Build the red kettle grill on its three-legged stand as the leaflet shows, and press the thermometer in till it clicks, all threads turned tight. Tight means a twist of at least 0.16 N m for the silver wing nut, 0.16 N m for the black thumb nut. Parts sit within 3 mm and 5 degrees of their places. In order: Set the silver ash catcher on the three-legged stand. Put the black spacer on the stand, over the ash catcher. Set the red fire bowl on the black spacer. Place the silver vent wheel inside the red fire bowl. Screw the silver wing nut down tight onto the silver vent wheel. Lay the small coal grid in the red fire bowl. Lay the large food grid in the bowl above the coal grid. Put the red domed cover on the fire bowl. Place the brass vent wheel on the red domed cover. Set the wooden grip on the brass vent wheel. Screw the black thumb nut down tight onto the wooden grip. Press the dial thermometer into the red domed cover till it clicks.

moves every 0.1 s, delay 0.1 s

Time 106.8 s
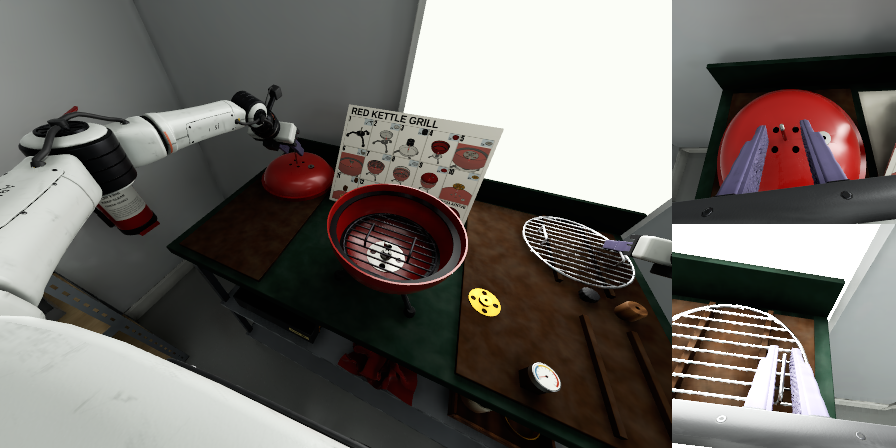C546 R680616344532565569591500458017e626549234 L462595430520572566596500471042e414540319

hold
R500500500500500500484
hold
hold
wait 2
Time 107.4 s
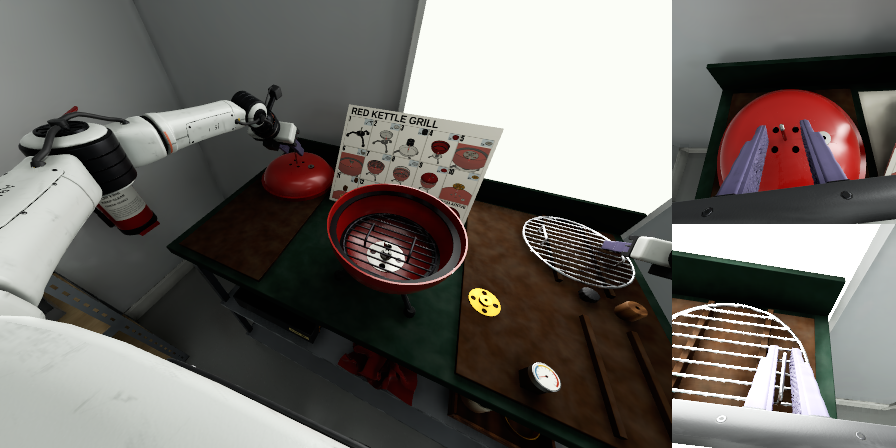C546 R680616344532565569591500458005e626549234 L462595430520572566596500471042e414540319

hold
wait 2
R497488500
R491475499
R478462498
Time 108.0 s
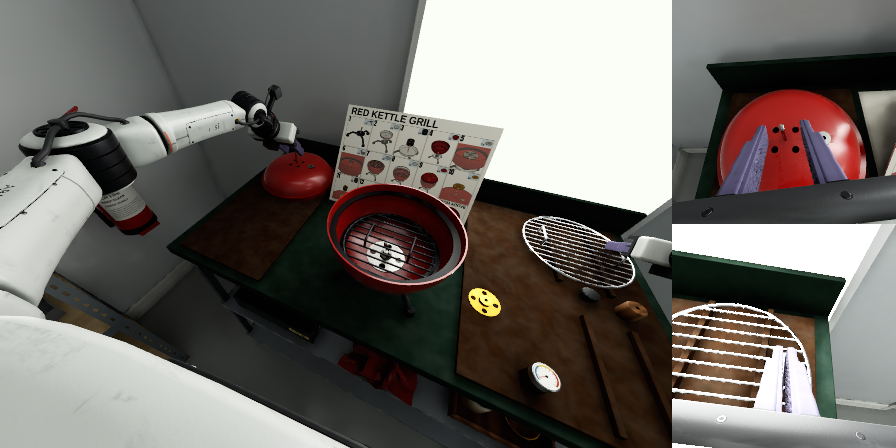C546 R679613344533565569591499458005e627546231 L462595430520572566596501471042e413540319

R465457495e509474475
R457458494e507478476
R453461493501501502500e504484479
R451463493
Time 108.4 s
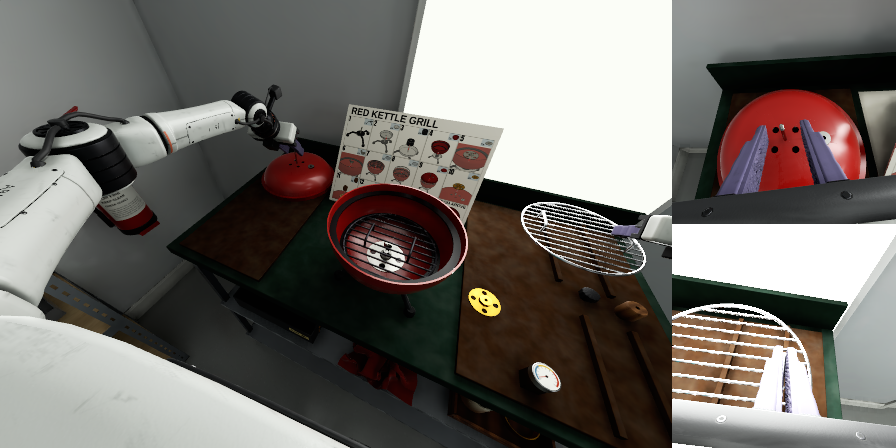C546 R663596342533565569590499457005e630537221 L462595430520572566596500471042e414540319

R450466493
R448468494500500501500
R447470493
R445473493500501501500
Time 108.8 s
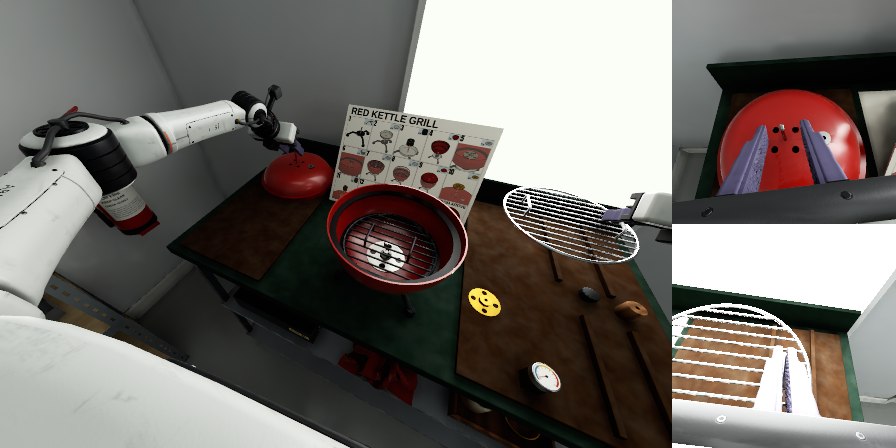C546 R641581338534564568590499456005e631533218 L462595430520572566596500471042e414540319

R444476492e498488508
R443478492
R442481492
R442484492500500501500
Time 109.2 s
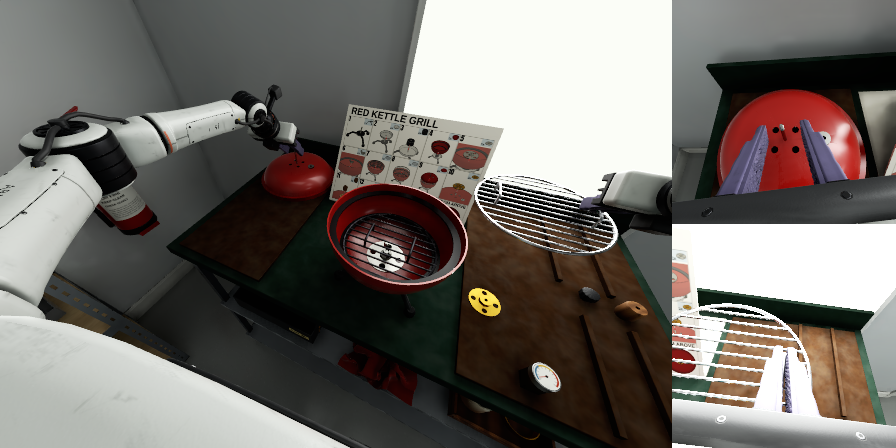C546 R617571335535564568589499455005e629529224 L462595430520572566596500471042e414540319

R441486492500501501500e491486528
R440489491e487485533
R440493491e483487537
R440496491500500501500e479488540
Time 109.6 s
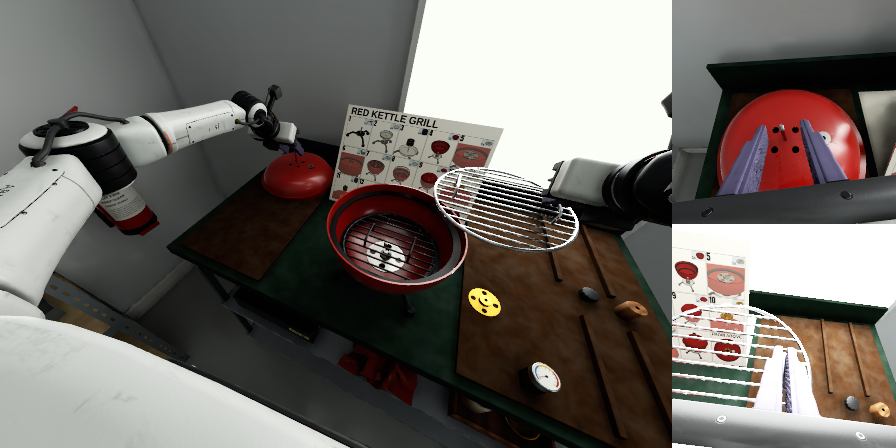C546 R595566331536564568589499454005e625524234 L462595430520572566596501471042e414540319

R440499491e473488543
R441503491500501501500e468490544
R443506491e465492542
R451509492
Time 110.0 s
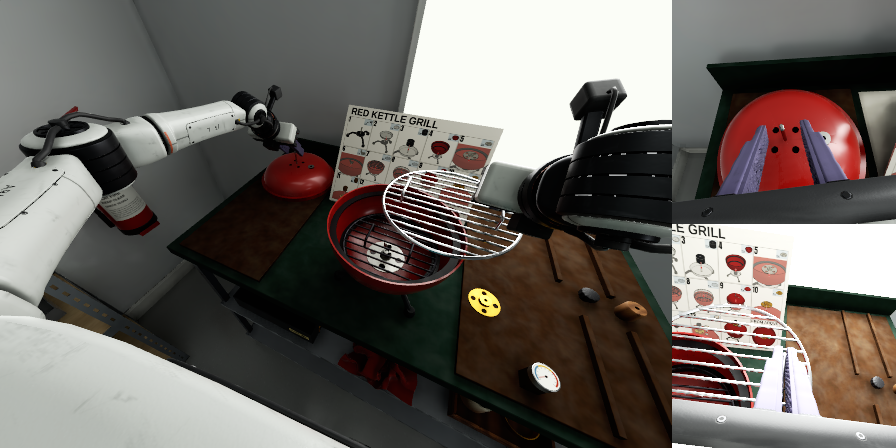C546 R565566326537564567588499453005e609518259 L462595430520572566596501471042e414540319

R460510493
R471509495e477495518
R481505497e482488509
R491502499500500501500e491491503
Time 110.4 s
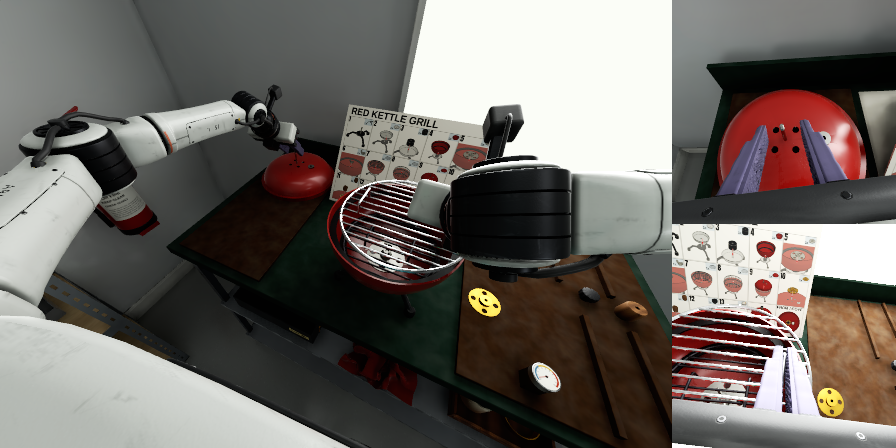C546 R550570324537564567588499453005e599517267 L462595430520572566596500471042e414540319

Re499498500
hold
hold
hold
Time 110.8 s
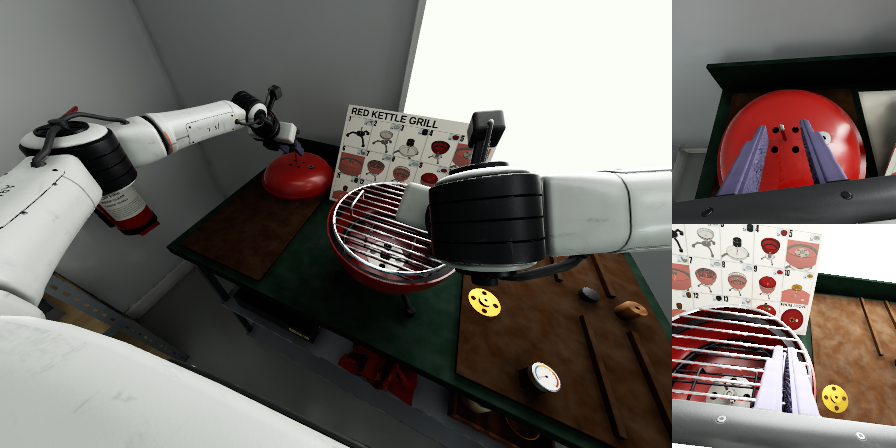C546 R548571324537564567588499453005e596515268 L462595430520572566596500471042e414540319

R500505500501500503500 L499507503500500499488
R501511499502501504500 L499513506500500500479
R501512499 L501516506
R500510500501500501500 L502515506500500500474
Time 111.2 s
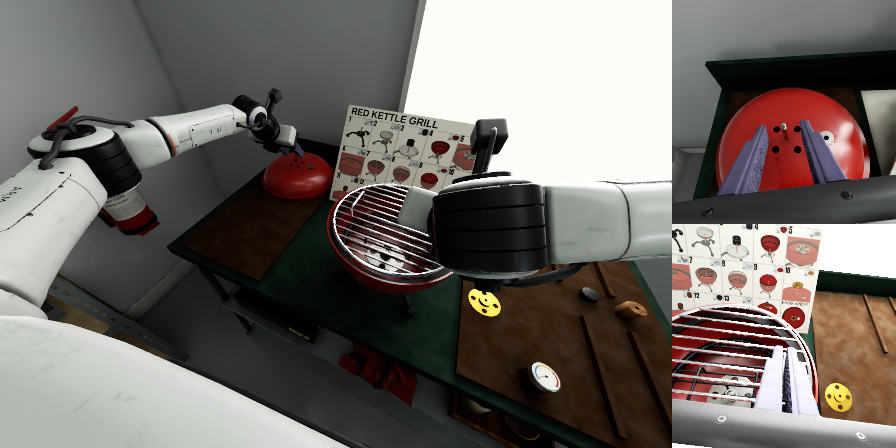C546 R548573324535565568588502452005e598517268 L462598431520572566596500471042e415542320

R499508500 L500512505
R499507499 L501509503
R500504499 L501504502
R500502500500500500515 L500502501500500500483
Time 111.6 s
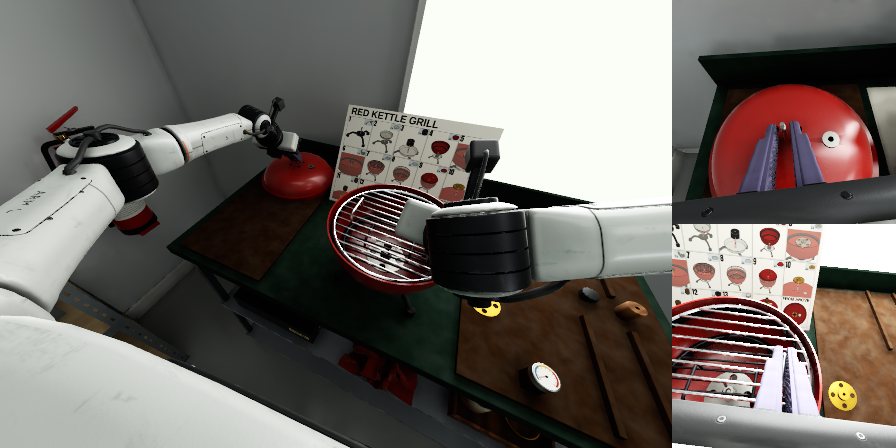C546 R548577324535564568588503452005e597520269 L463604433520572566596500471016e419545321

hold
hold
hold
R500500500
